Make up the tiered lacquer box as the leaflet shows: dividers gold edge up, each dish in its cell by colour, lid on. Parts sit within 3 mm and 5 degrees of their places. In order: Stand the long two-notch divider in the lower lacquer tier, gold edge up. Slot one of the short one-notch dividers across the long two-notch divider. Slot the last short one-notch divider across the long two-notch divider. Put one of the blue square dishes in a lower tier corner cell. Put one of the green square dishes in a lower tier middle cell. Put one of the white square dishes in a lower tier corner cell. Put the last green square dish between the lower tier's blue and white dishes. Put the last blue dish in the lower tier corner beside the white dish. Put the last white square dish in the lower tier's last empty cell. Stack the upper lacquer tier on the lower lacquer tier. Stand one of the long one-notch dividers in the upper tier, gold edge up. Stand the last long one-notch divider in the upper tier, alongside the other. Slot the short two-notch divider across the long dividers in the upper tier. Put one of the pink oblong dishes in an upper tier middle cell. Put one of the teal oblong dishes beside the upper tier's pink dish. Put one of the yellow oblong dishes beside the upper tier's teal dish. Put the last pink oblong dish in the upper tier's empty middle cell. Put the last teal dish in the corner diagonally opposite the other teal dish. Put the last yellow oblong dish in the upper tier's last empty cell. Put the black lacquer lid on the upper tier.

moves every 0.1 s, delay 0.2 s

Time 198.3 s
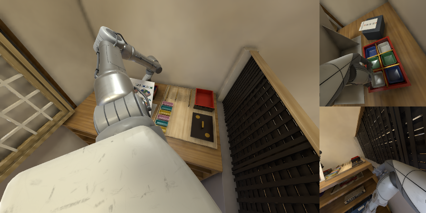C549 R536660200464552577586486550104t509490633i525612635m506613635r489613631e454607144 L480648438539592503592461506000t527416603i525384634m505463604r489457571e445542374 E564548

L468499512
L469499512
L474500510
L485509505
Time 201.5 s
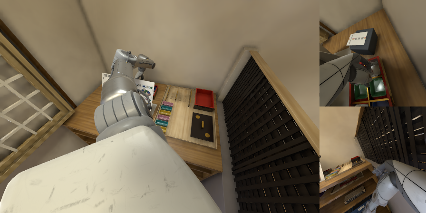C549 R536660200464552577586486550104t509490633i525612635m506613635r489613631e454607144 L461652461539592503592461506000t527416603i525384634m505463604r489457571e454561377 E564548

hold
hold
hold
hold
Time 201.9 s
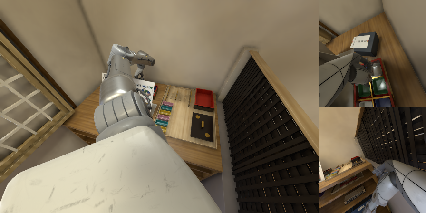C549 R536660200464552577586486550104t509490633i525612635m506613635r489613631e454607144 L461648461539592503592461506000t527416603i525384634m505463604r489457571e453558377 E564548

L513498496
L526498493
L536498491
L541498490
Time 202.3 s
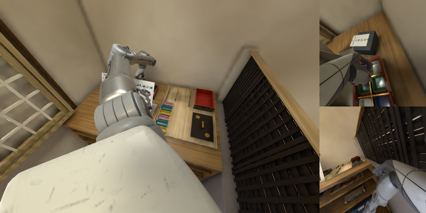C549 R536660200464552577586486550104t509490633i525612635m506613635r489613631e454607144 L467648459539592503592461506000t527416603i525384634m505463604r489457571e453558377 E564548

L539498490
L532500491
L518510494
L505520498
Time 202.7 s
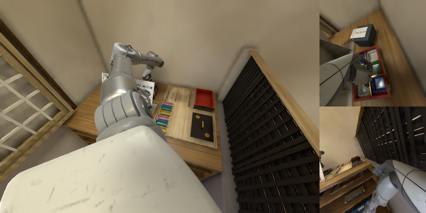C549 R536660200464552577586486550104t509490633i525612635m506613635r489613631e454607144 L483648456539592503592461506000t527416603i525384634m505463604r489457571e456557378 E564548

L500523499
L500520499
L502511498
L505502497
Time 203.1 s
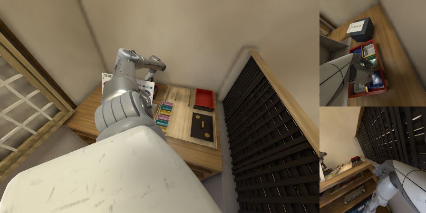C549 R536660200464552577586486550104t509490633i525612635m506613635r489613631e454607144 L485657455539592503592461506000t527416603i525384634m505463604r489457571e459565378 E564548

L504498497
hold
L499498499
L498497500
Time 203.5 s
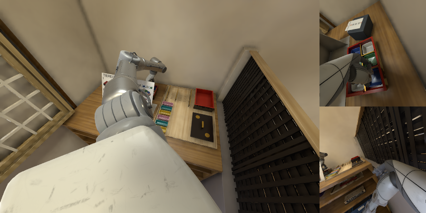C549 R536660200464552577586486550104t509490633i525612635m506613635r489613631e454607144 L486658455539592503592461506000t527416603i525384633m505463604r489457571e460565378 E564548

L500488499
L505479497e497483501
L518479493
L531486491
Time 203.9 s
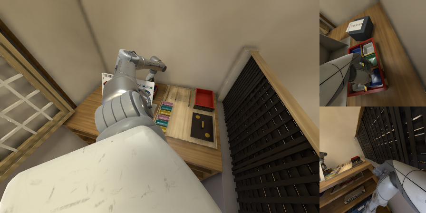C549 R536660200464552577586486550104t509490633i525612635m506613635r489613631e454607144 L487654455539592503592461506000t527416603i525384633m505463604r489457571e459561378 E564548

L533499490
L529510492
L517517495
L506517498
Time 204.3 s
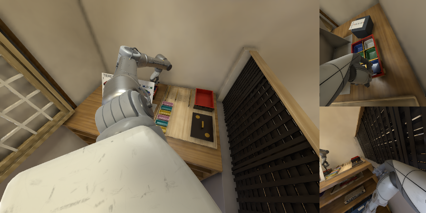C549 R536660201464552577586486550104t509490633i525612635m506613635r489613631e454607144 L499653451539592503592461506000t527416603i525384633m505463604r489457571e462562380 E564548

L503511498
L505503497
L504498497
hold
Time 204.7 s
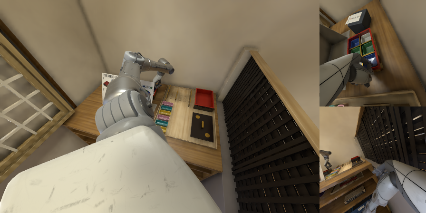C549 R536660200464552577586486550104t509490633i525612635m506613635r489613631e454607144 L502658451539592503592461506000t527416603i525384633m505463604r489457571e465566379 E564548

L499498499
L498497500
L498489500
L498481499
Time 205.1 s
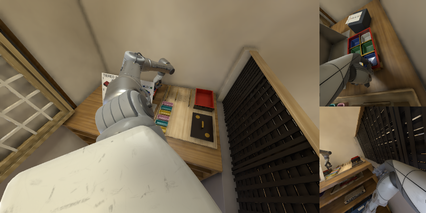C549 R536660200464552577586486550104t509490633i525612635m506613635r489613631e454607144 L502658451539592503592461506000t527416603i525384633m505463604r489457571e465566379 E564548

L499476498
L499474497
L495474492
L489476487
